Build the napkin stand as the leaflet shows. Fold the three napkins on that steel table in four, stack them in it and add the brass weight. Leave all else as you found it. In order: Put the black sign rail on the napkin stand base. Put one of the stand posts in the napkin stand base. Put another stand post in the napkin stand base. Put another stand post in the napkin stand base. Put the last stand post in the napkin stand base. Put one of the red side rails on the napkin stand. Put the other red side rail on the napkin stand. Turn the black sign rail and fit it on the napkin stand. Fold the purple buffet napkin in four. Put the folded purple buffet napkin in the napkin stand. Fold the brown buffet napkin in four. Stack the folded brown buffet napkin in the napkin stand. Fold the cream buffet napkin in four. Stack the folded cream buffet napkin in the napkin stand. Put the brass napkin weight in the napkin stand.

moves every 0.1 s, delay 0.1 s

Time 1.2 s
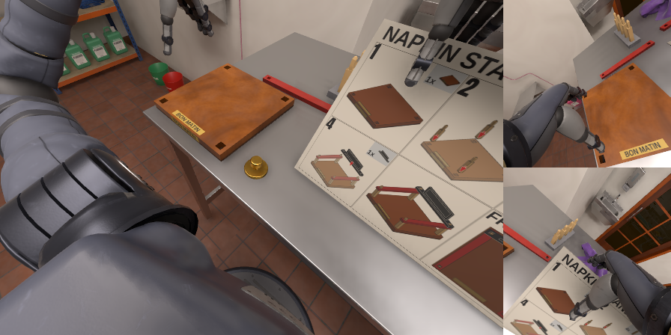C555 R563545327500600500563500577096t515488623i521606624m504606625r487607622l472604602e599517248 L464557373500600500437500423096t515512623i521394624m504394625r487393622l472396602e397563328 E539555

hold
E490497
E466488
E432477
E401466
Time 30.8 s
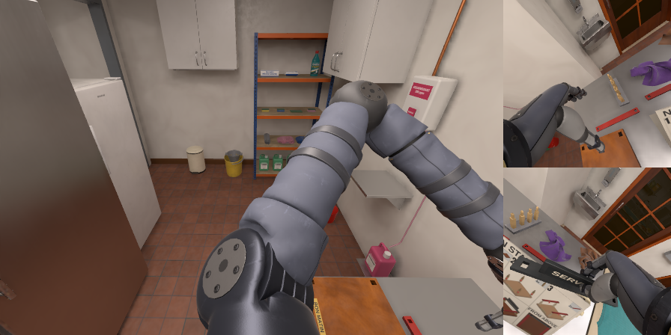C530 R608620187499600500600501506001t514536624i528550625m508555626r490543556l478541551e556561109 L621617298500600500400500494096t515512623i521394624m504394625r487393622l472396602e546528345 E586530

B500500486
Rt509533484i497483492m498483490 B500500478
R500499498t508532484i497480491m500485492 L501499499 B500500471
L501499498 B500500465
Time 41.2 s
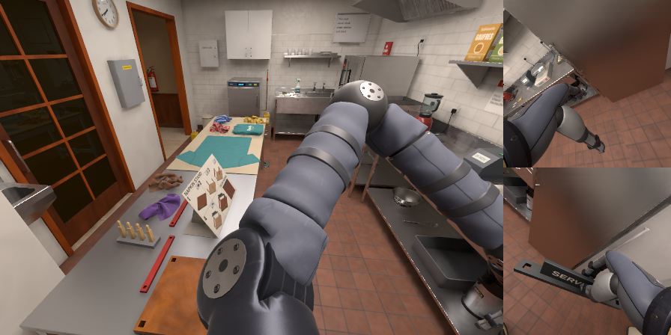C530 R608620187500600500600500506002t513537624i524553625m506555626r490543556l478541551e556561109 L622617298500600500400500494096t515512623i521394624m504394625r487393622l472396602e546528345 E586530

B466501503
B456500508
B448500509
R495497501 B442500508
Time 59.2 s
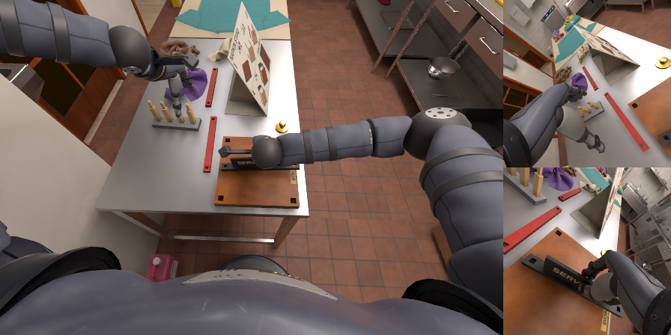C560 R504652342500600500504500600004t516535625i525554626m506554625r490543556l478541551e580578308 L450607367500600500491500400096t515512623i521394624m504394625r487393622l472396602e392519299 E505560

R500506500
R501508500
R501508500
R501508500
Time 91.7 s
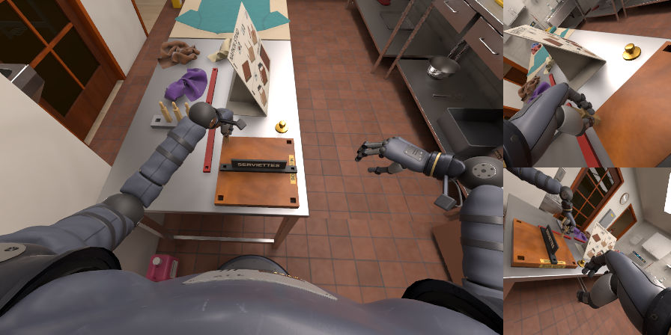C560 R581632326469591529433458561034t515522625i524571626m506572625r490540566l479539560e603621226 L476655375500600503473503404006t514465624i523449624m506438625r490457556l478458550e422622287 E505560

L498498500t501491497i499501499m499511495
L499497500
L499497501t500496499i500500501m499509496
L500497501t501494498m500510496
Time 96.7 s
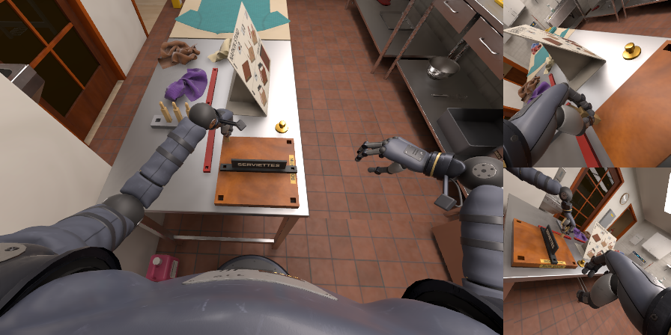C560 R581632326469591529433458561034t515522625i524571626m506572625r490540566l479539560e603621226 L476656375500600503473503404002t515462623i522453622m505437626r490457556l478458551e422623287 E505560

L499498500
L499497501t501489496
L500495501
L500494500t501490497
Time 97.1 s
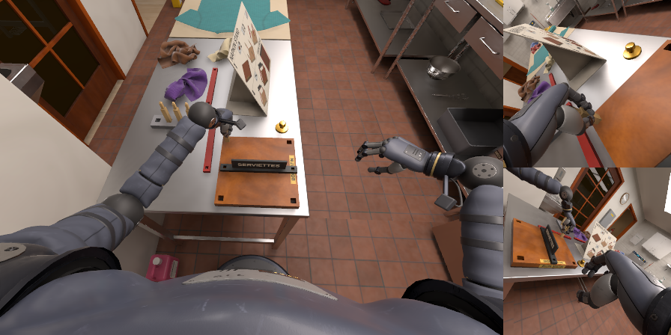C560 R581632326469591528433458561034t515522625i524571626m506572625r490540566l479539560e603621226 L475655375500600502473502404003t515462623i522452622m506436627r490457556l478458551e422622287 E505560

L501495500
L500498500
hold
hold
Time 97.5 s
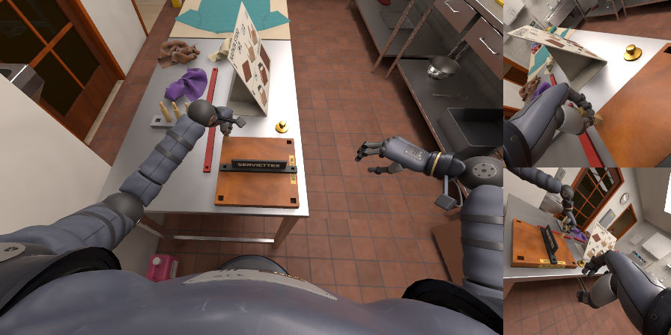C560 R581632326469591529433458561034t515522625i524571626m506572625r490540566l479539560e603621226 L476654375500600502473502404003t516462623i522451622m506436627r490457556l478458551e422622287 E505560

hold
hold
L500501500
L500502500
L500503500
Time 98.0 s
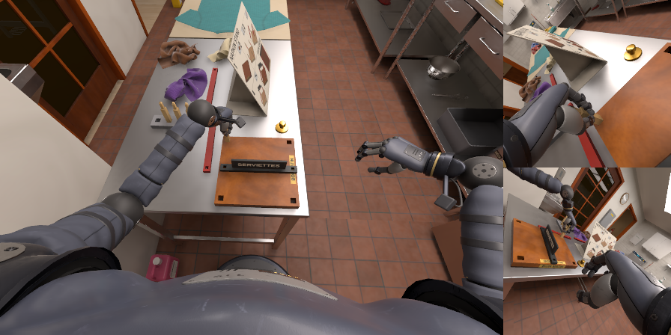C560 R581632326469591528433458561034t515522625i524571626m506572625r490540566l479539560e603621226 L475654375500600502473502404003t516462623i522451622m506436627r490457556l478458551e422622287 E505560

L500504500
L500504500
L500504500
L500504500
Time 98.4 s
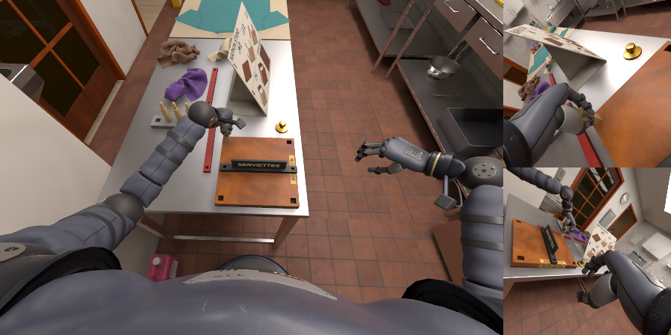C560 R581632326469591528433458561034t515522625i524571626m506572625r490540566l479539560e603621226 L475655375500600502473502404003t516462623i522451622m506436627r490457556l478458551e422622287 E505560

L500504500
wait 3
Lt501495498m500506498
Lt500501500m500501500
Lt500501500i500498500m500499500
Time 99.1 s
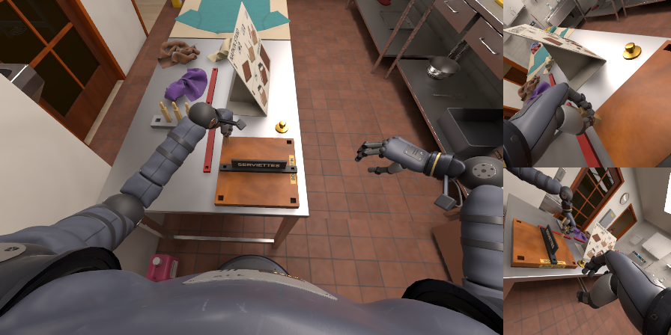C560 R581632326469591529433458561034t515522625i524571626m506572625r490540566l479539560e603621226 L476656375500600503473503404004t516463624i522452622m505436627r490457556l478458551e422622287 E505560

Lt500502500i500497500m500497500
Lt500503500i500495501m500496500
Lt500508500i501487502m500493499r500501502l500500501
Lt500513500i501481502m500492499r500500504l500500503
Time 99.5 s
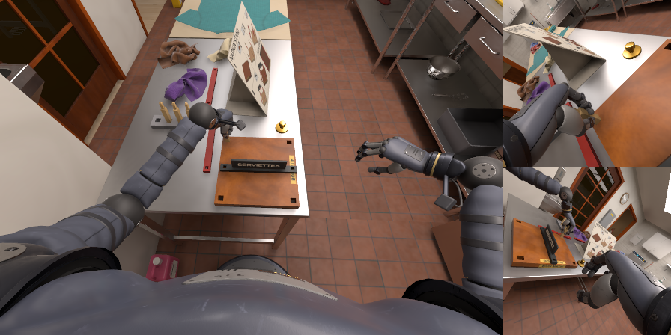C560 R581632326469591528433458561034t515522625i524571626m506572625r490540566l479539560e603621226 L476656375500600502473502404010t515466624i522449623m505433627r490457556l478458551e422622287 E505560

Li501484502m501495499r500501504l500501504
Li501490501r500501503l501502506
Lt500502501m501500500r500503504
Lt500501501m500501500r500502504l501501503
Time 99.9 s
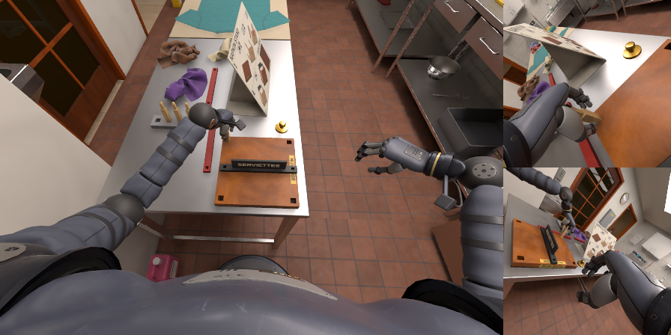C560 R581632326469591528433458561034t515522625i524571626m506572625r490540566l479539560e603621226 L476656375500600502473502404035t515478624i523430625m506426626r490458561l478460556e422622287 E505560

Li500499500
Lr500500502l501500501
Lr500500502
hold
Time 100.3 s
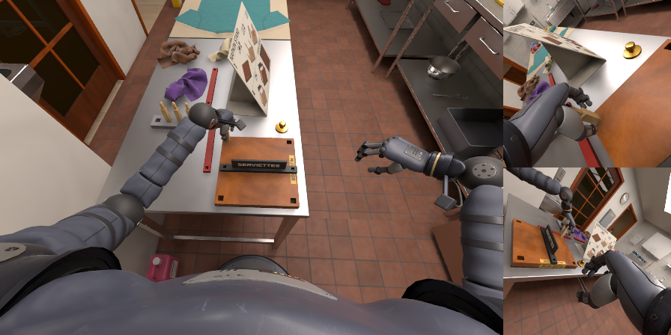C560 R581632326469591528433458561034t515522625i524571626m506572625r490540566l479539560e603621226 L476656375500600502473502404036t515479625i524428625m506427626r490460565l479461559e422622287 E505560

hold
hold
hold
hold
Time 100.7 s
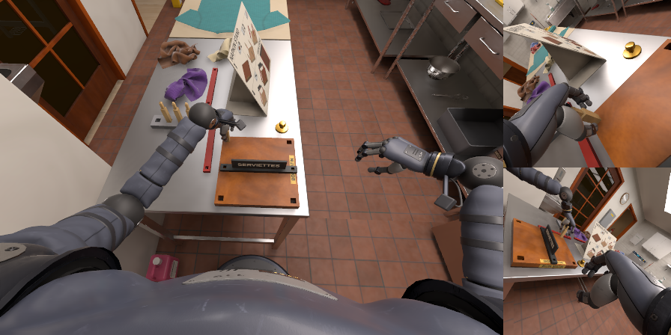C560 R581632326469591528433458561034t515522625i524571626m506572625r490540566l479539560e603621226 L476656375500600502473502404036t515479625i524428625m506427626r490460566l479461559e422622287 E505560

hold
hold
hold
hold
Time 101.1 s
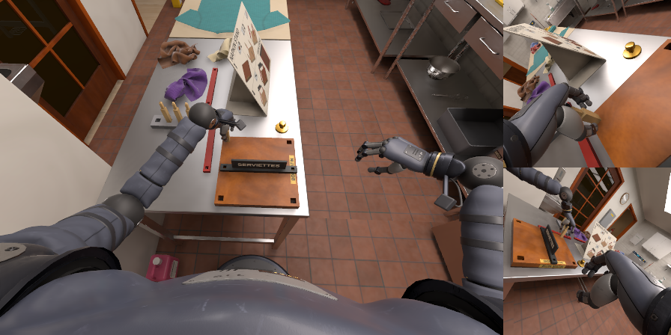C560 R581632326469591528433458561034t515522625i524571626m506572625r490540566l479539560e603621226 L476656375500600502473502404036t515479625i524428625m506427626r490460566l479461559e422622287 E505560

L500493500t500501500i500499500m500499500
L500485500
L500476500i500499500
L500471500
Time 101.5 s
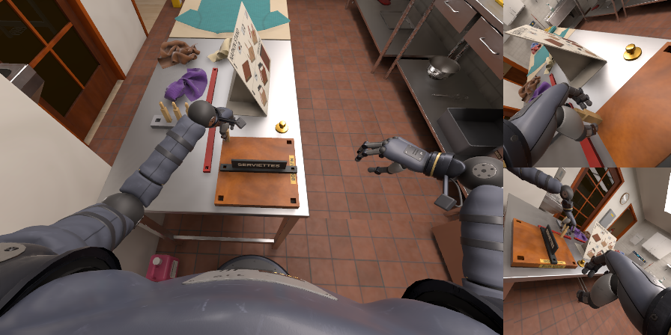C560 R581632326469591528433458561034t515522625i524571626m506572625r490540566l479539560e603621226 L476653375500600502473502404037t515480625i524427625m506427626r490460566l479461559e422622287 E505560

L499468500
L498468500
L493470503
L484474508500499500500
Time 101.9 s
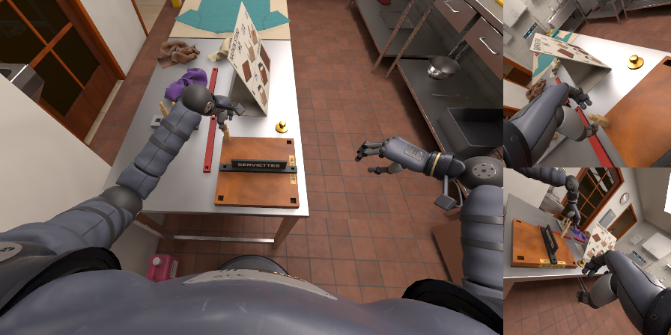C560 R581632326469591528433458561034t515522625i524571626m506572625r490540566l479539560e603621226 L475640375500600503473502404038t515480625i524427625m506426626r490460566l479461559e421619291 E505560

L471484513499498500500
L460495517499497500500
L455500519500497500500
L455500520500497500500
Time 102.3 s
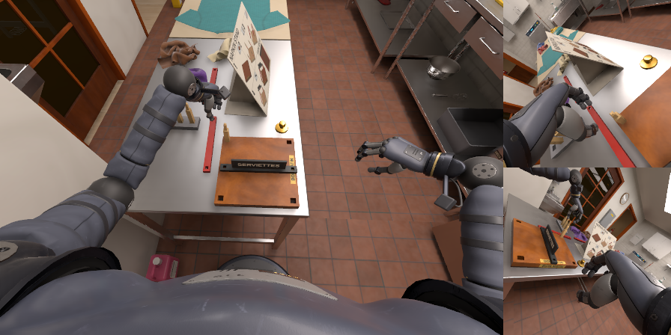C560 R581632326469591528433458561034t515522625i524571626m506572625r490540566l479539560e603621226 L464633380500600502476502403038t515480625i524427625m506426626r490460566l479461559e416615294 E505560

L455500520500497500500
L456500519500497500500
L456500519499496500500
L455500519499496500500
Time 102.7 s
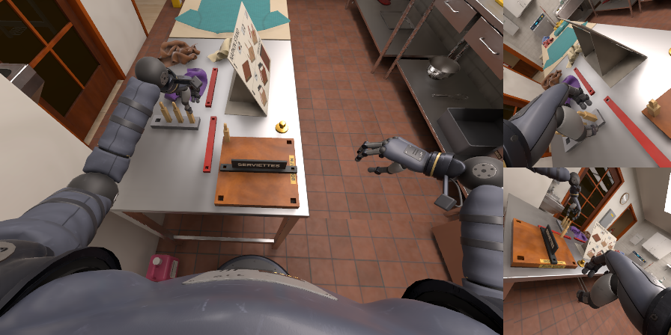C560 R581632326469591528433458561034t515522625i524571626m506572625r490540566l479539560e603621226 L444633389500600501480501402038t515480625i524427625m506426626r490460566l479461559e409611295 E505560

L455499519500497500500
L456500519500497500500
L456501519500497500500
L458503518500497501500
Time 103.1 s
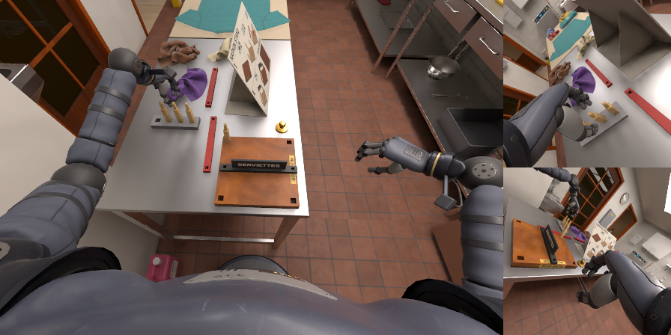C560 R581632326469591529433458561034t515522625i524571626m506572625r490540566l479539560e603621226 L425633397500600500485500401038t515480625i524427625m506426626r490460566l479461559e405605298 E505560

L471511513
L485519507501499500500
L495520502500499500500
L499515500
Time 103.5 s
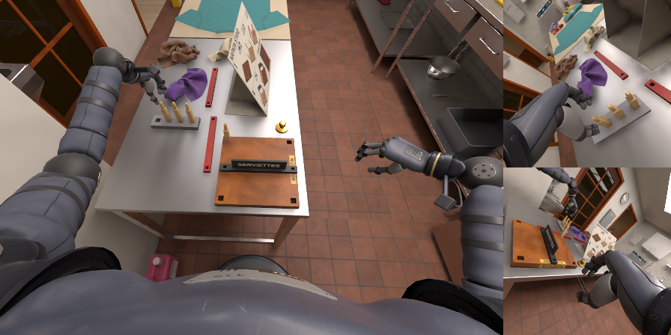C560 R581632326469591528433458561034t515522625i524571626m506572625r490540566l479539560e603621226 L412637403500600500488500401038t515480625i524427625m506426626r490460566l479461559e405601301 E505560

L501508499
hold
hold
hold
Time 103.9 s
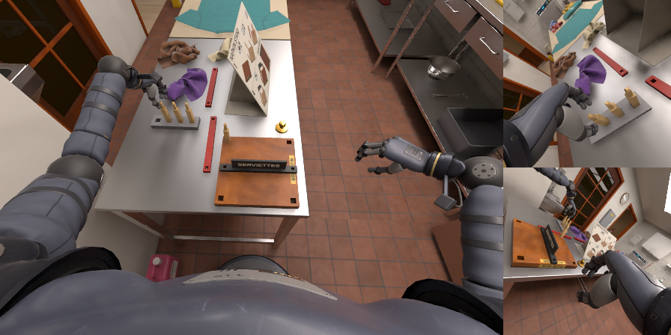C560 R581632326469591528433458561034t515522625i524571626m506572625r490540566l479539560e603621226 L412642403500600500489500401038t515480625i524427625m506426626r490460566l479461559e405602301 E505560

hold
L500504500t500496499i500501500m500502499
L500509500t500492499i500503500m500504499r500499498l500500499
L500515500501500500500t500497500i500501500m500501500r500499500l500501500
L500518500t500495500i500502500m500503500r500500499l500500499
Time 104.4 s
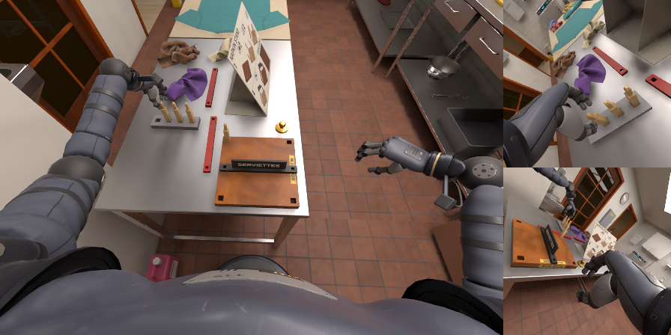C560 R581632326469591528433458561034t515522625i524571626m506572625r490540566l479539560e603621226 L411644403500600500489500401031t515475624i524428625m506429625r490460565l479461559e406603301 E505560

L500520500t500504500i500500501m500499500r500500501l500500501
L500520500i500500501
L500516499i500499500
L499511499i500500499
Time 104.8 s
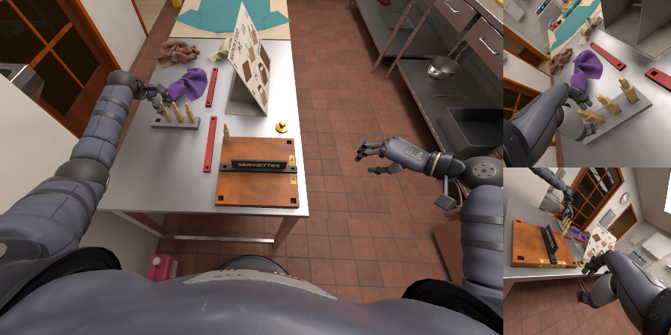C560 R581632326469591528433458561034t515522625i524571626m506572625r490540566l479539560e603621226 L411652403500600500489500401033t515477624i524428626m506429625r490460566l479461559e407605300 E505560

hold
L500501500
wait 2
L500500500
Lt500497500i500503500m500504500
Lt500496500i500504500
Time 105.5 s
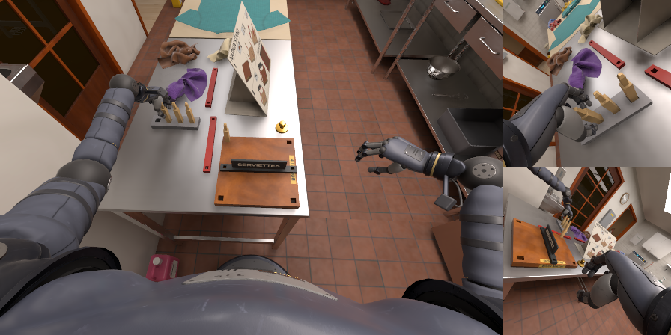C560 R581632326469591528433458561034t515522625i524571626m506572625r490540566l479539560e603621226 L411655403500600501489500401035t515478624i524428625m506428625r490460566l478461560e408605300 E505560

Lm500504500
Lt500497500i500504500m500504500
Lt500497500i500504500m500504500
Li500504500m500504500
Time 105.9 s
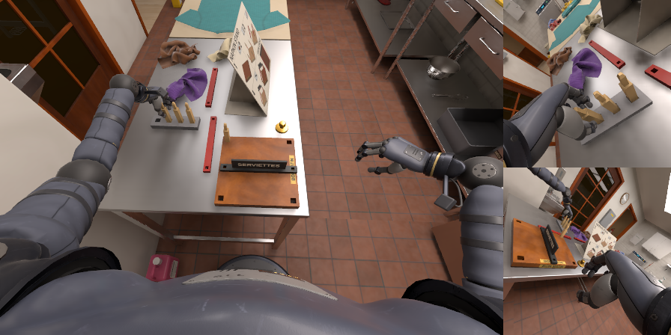C560 R581632326469591528433458561034t515522625i524571626m506572625r490540566l479539560e603621226 L411655403500600501489501401026t515474624i524433625m506433625r490460566l478461560e408605300 E505560

Lt500497500i500504500m500504500
Lt500497500i500504500m500504500
Lt500497500i500504500m500504500
Lt500497500i500504500m500505500
